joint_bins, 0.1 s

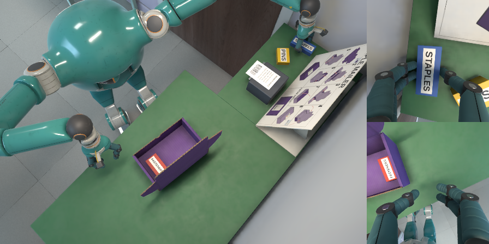R joints 151 77 -90 117 -71 89 -12, 473 -164 136, 21 -2 -98, -11 -99 0, 34, tips 0 -26 146, 12 25 146, -12 25 147. L joints 93 115 -79 60 -70 72 -97, 417 764 22, 15 18 -97, 41 -91 -10, 41, tips 0 29 145, 12 -29 147, -12 -29 146. Torso joints 301. Base. Camera 813 -14 1159, -30 13 -95, 51 86 -4

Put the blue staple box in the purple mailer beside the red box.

128 128 128 128 128 128 128 69 128 128 128 128 128 128 128 128 128 129 128 130 127 127 130 128 54 128 128 128 128 128 128 128 129 127 128 128 128 128
